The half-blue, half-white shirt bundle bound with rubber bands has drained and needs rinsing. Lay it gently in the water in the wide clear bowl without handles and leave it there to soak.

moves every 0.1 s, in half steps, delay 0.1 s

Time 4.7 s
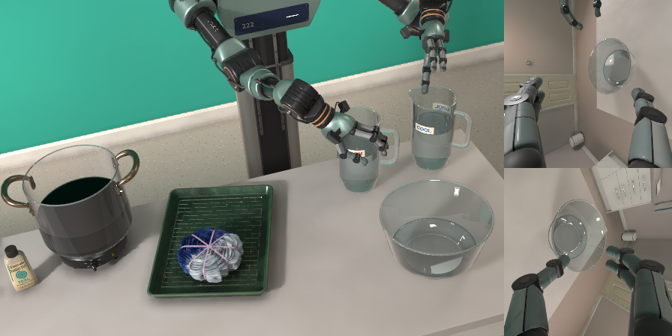C538 R545772599571570488564430469054t500464646i512534647m488534647e468748676 L588748641485557419493581559126t500575645i512426647m488426647e606765748

R497534503e500534496 L497536503e498542495
R497538503e499534497 L497538503e497542497
R497536503e499532497 L497536501e497540497
R497534503e500530496 L497532501e498538495
R497532503e500530496 L497530503e498538495
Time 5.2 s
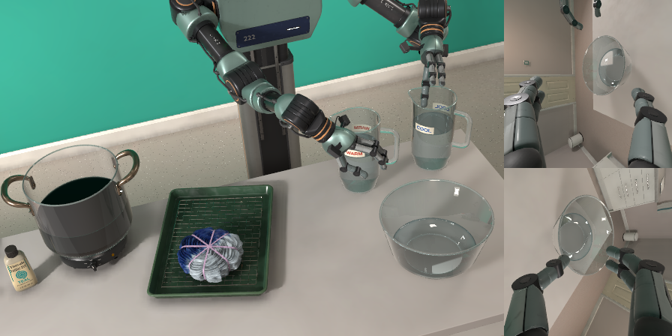C538 R545782599571570487564429469054t500464646i512534647m488534647e468758676 L588758641485557419493581559126t500575645i512426647m488426647e606775748

R497530503e500530496 L497530503e498540495
R497530503e500530496 L499532502e498540495
R497534503e500532496 L499536502e497542497
R497536503e499534497 L497536503e497542497
R497538503e499534497 L497536503e497542497
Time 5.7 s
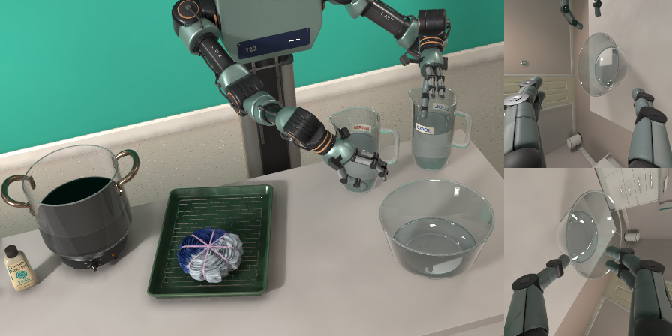C538 R545792599571570487564429469054t500464646i512534647m488534647e468768676 L588768641485557419493581559126t500575645i512426647m488426647e606785748

R497536503e500532496 L497534503e498540495
R497532503e500530496 L497532501e498540495
R497524503e500526496 L497524501e497536490
R497514501e500518494 L497514501e498528488
Re500506496 L497506503e499516491
